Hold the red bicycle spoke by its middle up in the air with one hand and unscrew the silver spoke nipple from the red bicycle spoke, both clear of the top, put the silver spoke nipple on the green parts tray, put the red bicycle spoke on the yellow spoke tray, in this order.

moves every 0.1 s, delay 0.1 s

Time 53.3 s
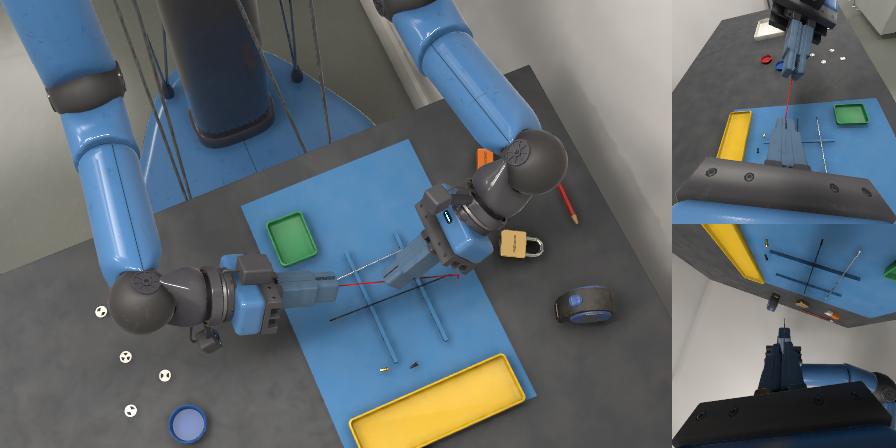C571 R497785325592535516463567565005e418779391 L514792329432559457471532590001e523777425

R500500501446479490500
R500500501450481490510
R500500500469488494508
R500500500489496498500
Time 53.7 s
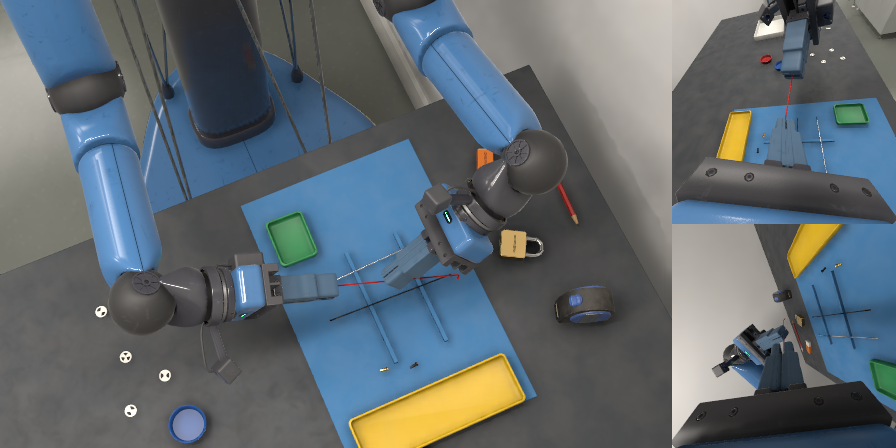C571 R497785326592534517467594490005e418779390 L514792329432559457471532590001e523777425

hold
hold
hold
hold
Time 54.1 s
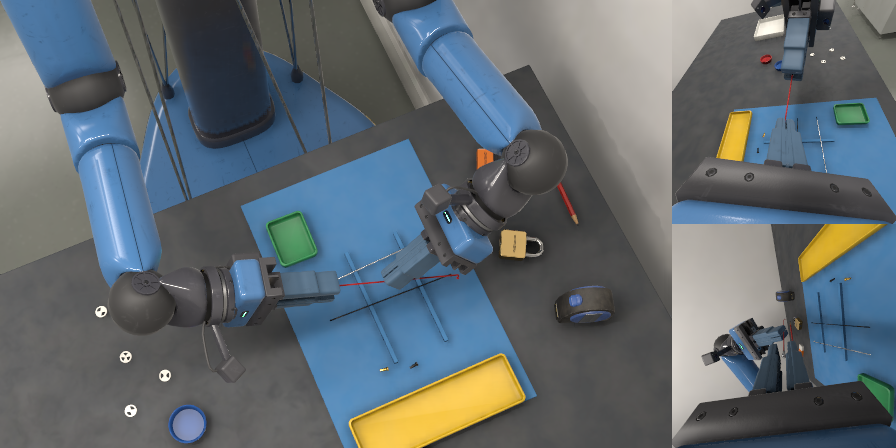C571 R497786326592535517468594485013e418779391 L514792329432559457472532590001e523777425

hold
R500499500523509504500
R500499500546517508500
R500500500553520510500
R500500500554520510500
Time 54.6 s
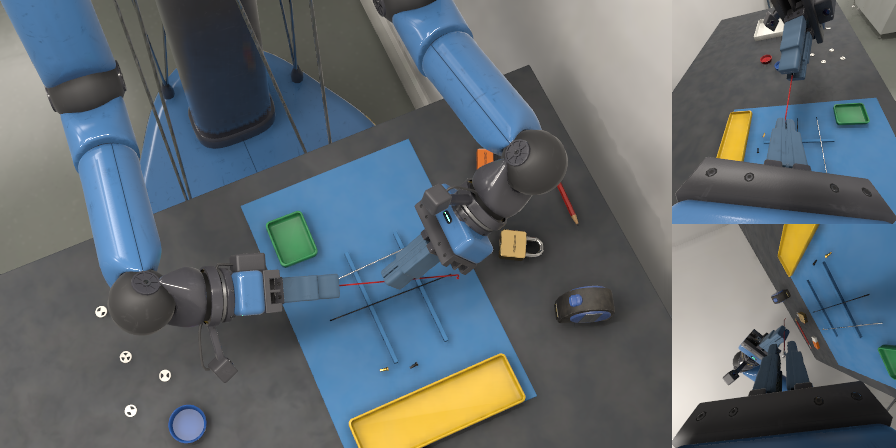C571 R497785325593534516462582542013e418779391 L514792329432559457471532590001e523777425

R500500500554520510500
R500500500554520510500
R500499500554520510500
R500499501554520510500
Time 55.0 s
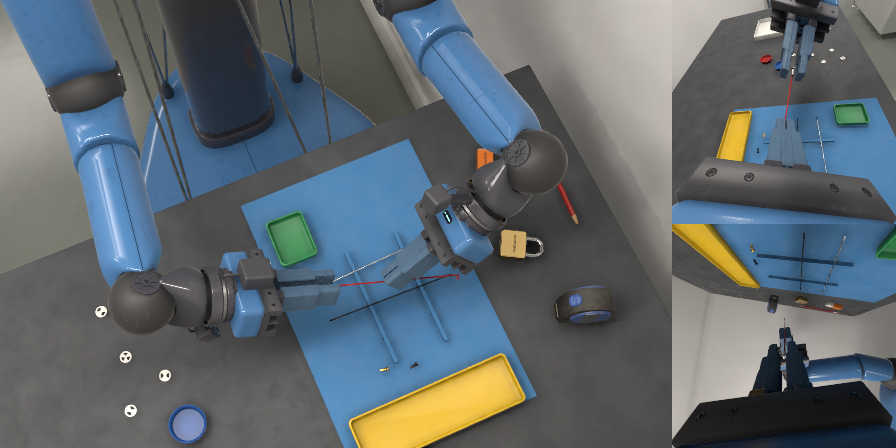C571 R497785325593534516477516596013e418779391 L514792329432559457471532590001e523777425

R500500500554520510500
R500500500555519510500
R500499500555519510500
R500500500554520510500
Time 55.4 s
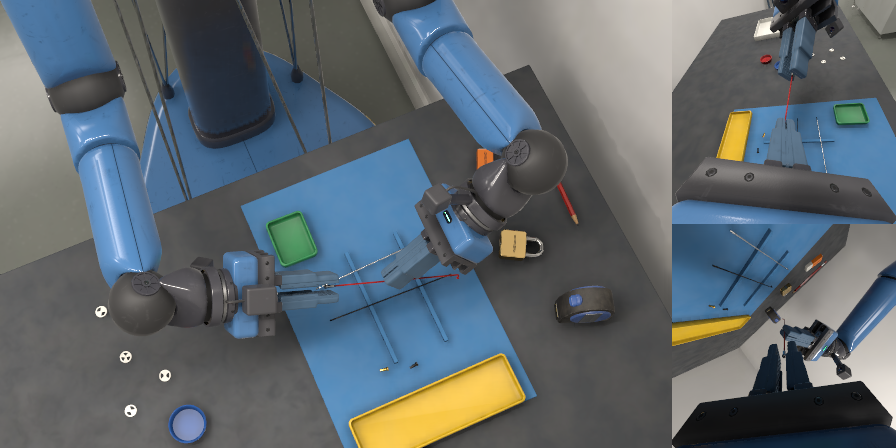C571 R497785325592534517509437577013e418779390 L514792329432559457471532590001e523777425

R500500500554520511500
R500499500554520510500
R500499500553520510500
R500500500554520510500
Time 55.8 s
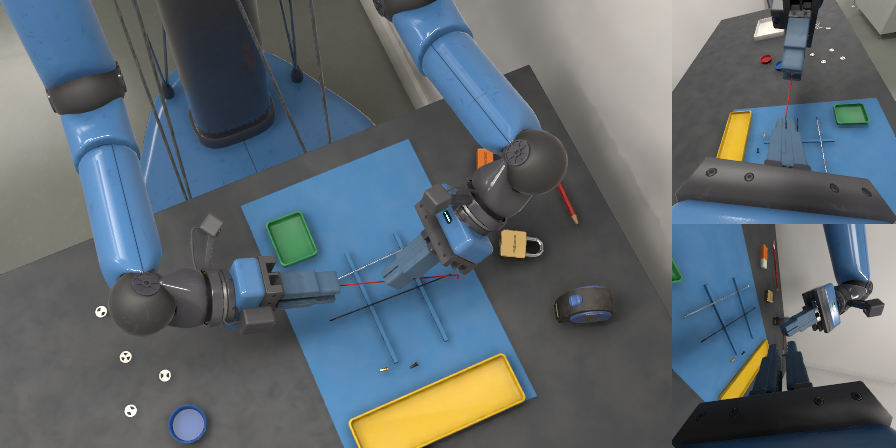C571 R497785325593534517535406501013e418779390 L514792329432559457471532590001e523777425

R500500500554520510500
R500500500554520510500
R500500500554520510500
R500499501554520510500
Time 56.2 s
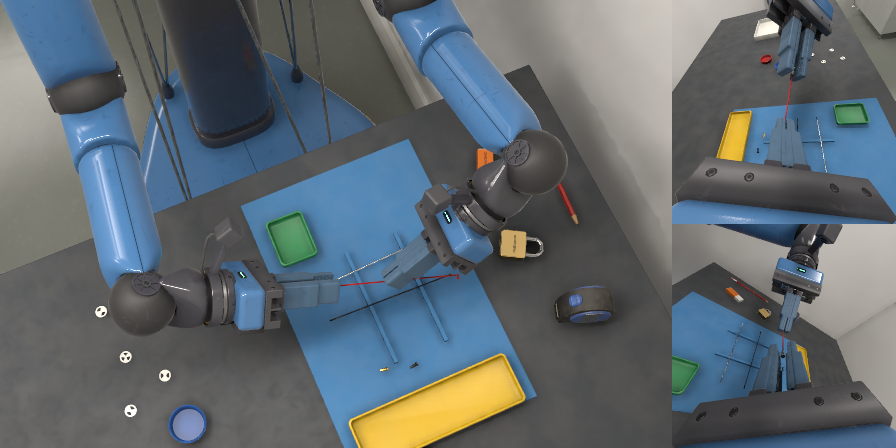C571 R497785325593534517534445423013e418779390 L514792329432559457471532590001e523777425

R500499501554520510500
R500500500554520510500
R500500500554520510500
R499500500555520510500
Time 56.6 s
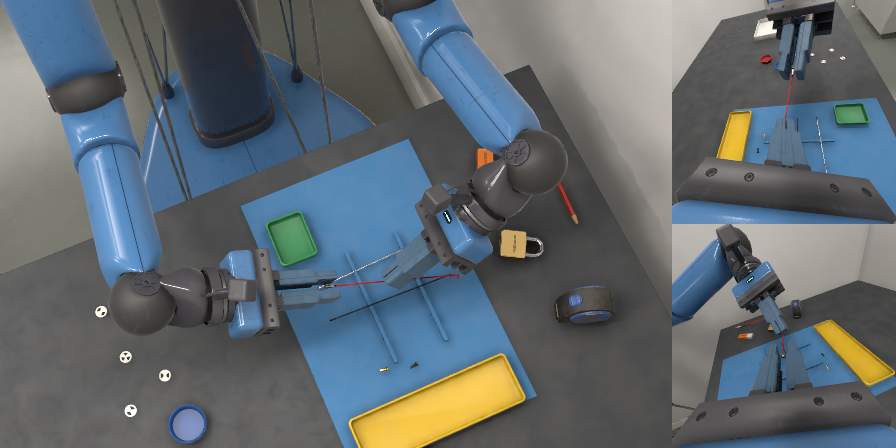C571 R497785325593534516508525404013e418779390 L514792329432559457471532590001e523777425

R499500500554520510500
R500500500550518510487
R500499500531511506500
R500499500511504502500
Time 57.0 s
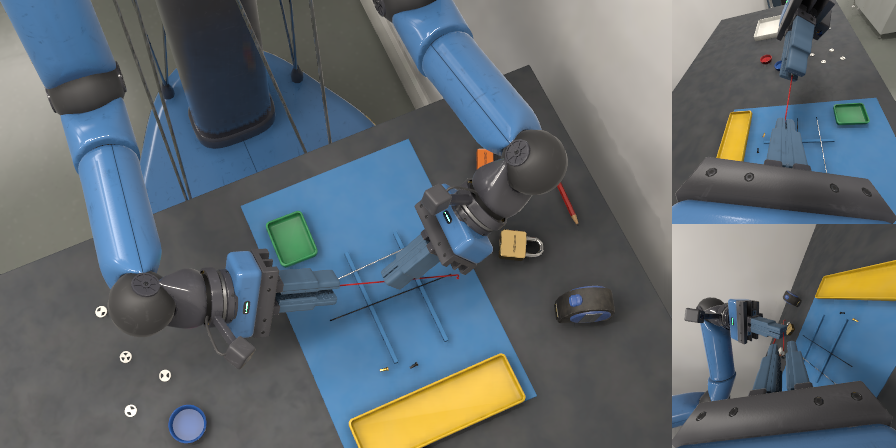C571 R497785325593534517481580443013e418779390 L514792329432559457471532590001e523777425

hold
hold
hold
R500500500496499499500
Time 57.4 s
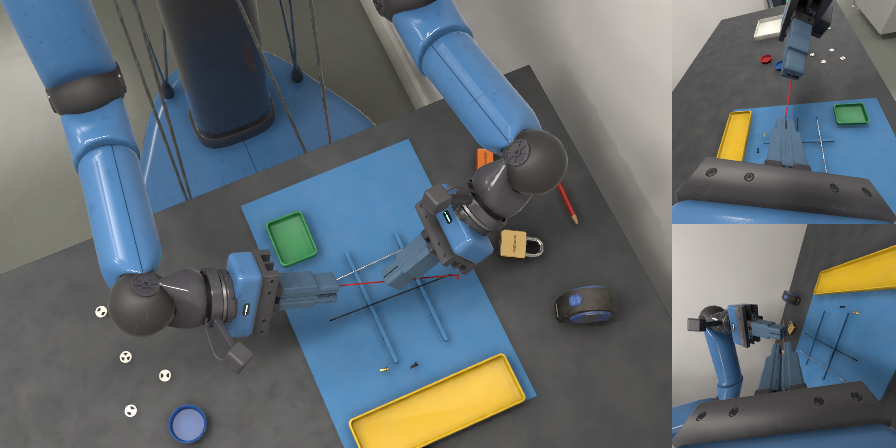C571 R497785325593534517481581444005e418779390 L514792329432559457471532590001e523777425

R500500500477492496500
R500500500456484492500
R500500500448480490500
R500500500446480490500
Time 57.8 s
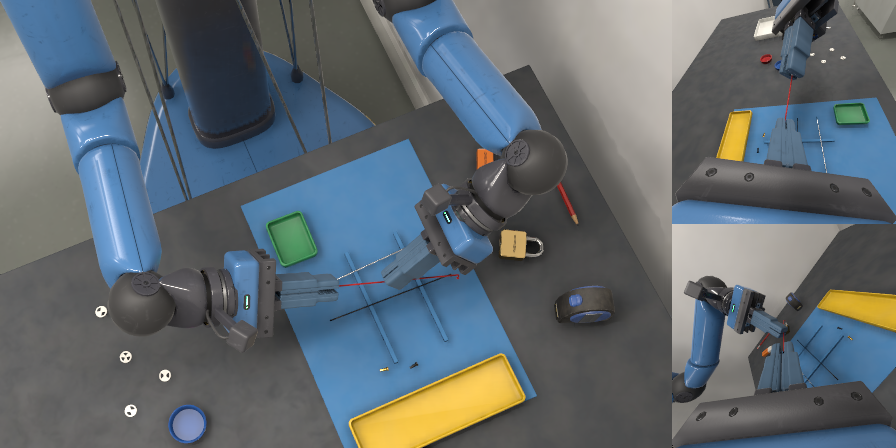C571 R497785325593534517502540408005e418779390 L514792329432559457471532590001e523777425

R500500500446480490500
R500500500446480490500
R500500500446480489500
R500500500446480489500
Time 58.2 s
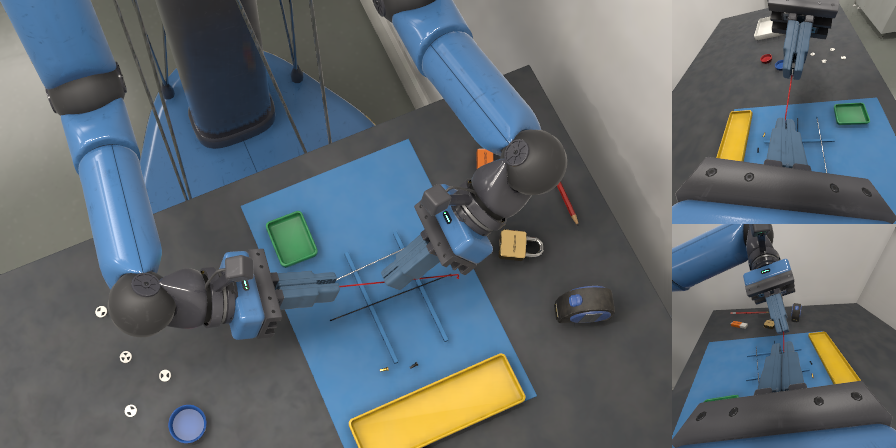C571 R497785325593534517531458415005e418779390 L514792329432560457471532590001e523777425

R500500500446481490500
R500500500446481490500
R500500500446480490500
R500500500446480490500
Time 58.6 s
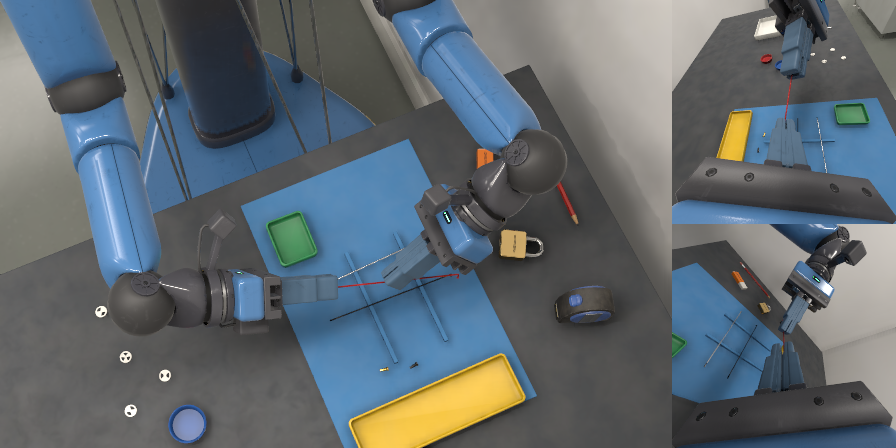C571 R497785325593534517536408485005e418779390 L514792329432559457471532590001e523777425

R500500499445480490500
R500500499445480490500
R501499500446480489500
R501499500446480489500
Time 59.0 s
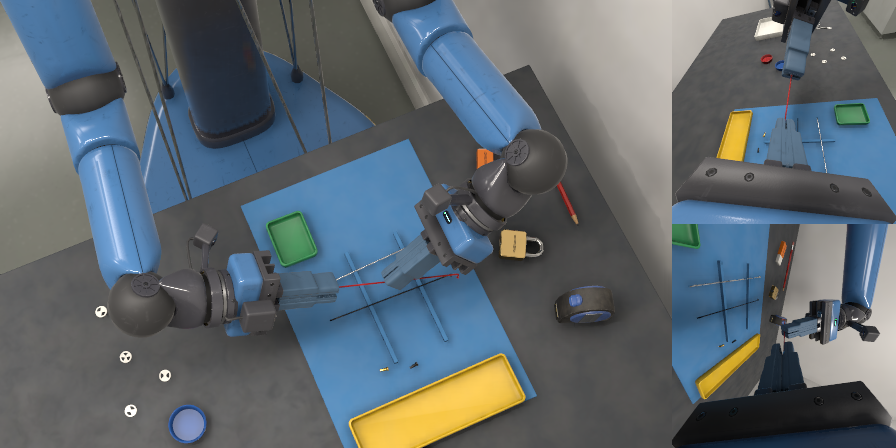C571 R497785325592534517514427567005e418779390 L515792329432559457471532590001e523777425

R500499500446481490500
R500500500446481490500
R500500500446480489500
R500499500446480489500
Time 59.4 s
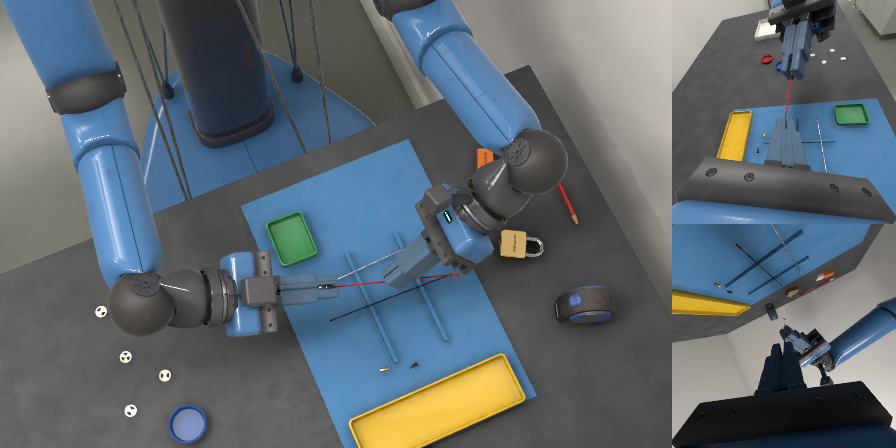C571 R497785325593534517481501598005e418779390 L515792329432559457471532590001e523777425

R501499500445480490500
R501500500445481490500
R500499500446480489500
R500499501446480489500
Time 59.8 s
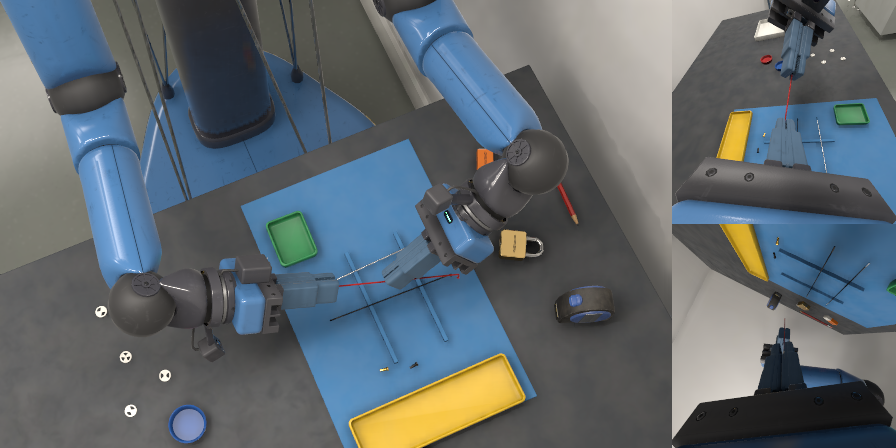C571 R497785325592534517462574556005e418779390 L515792329432559457471532590001e523777425

R500500500446480489500
R500500500450482490510
R500500500469489494508
R501500500489496498500
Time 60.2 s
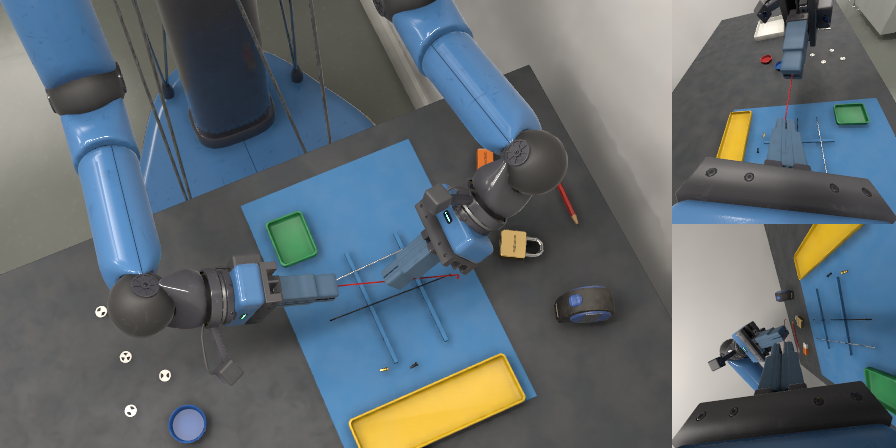C571 R497785325593534517468594487005e418779390 L514792329432559457471532590001e523777425

hold
hold
hold
hold
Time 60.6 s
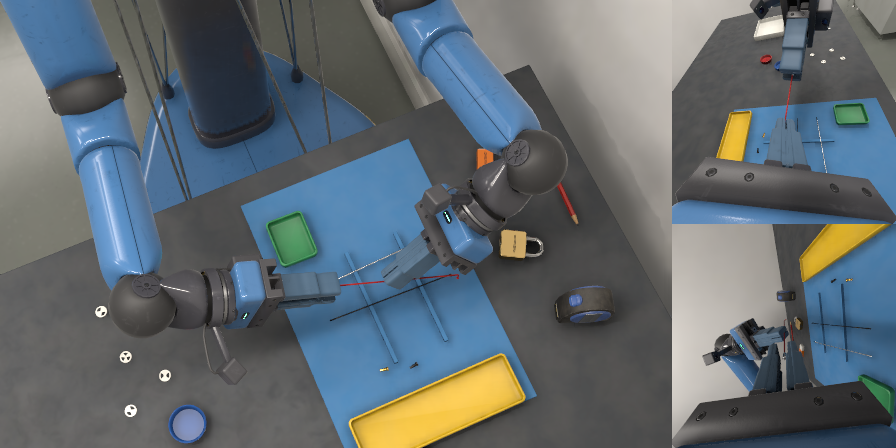C571 R497785325593534517469594485013e418779390 L514792329432559457472532590001e523777425

hold
R499500501523509505500
R499500501546517509500
R500499500554520510500
R500499500554520510500
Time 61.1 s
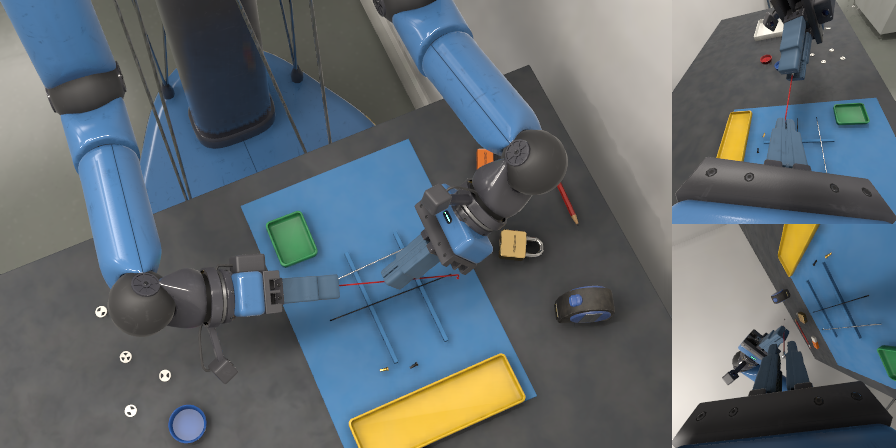C571 R497785325593534517462582543013e418779390 L514792329432559457471532590001e523777425

R500500500554520510500
R500500500554520511500
R500500500554520511500
R500499501554520510500
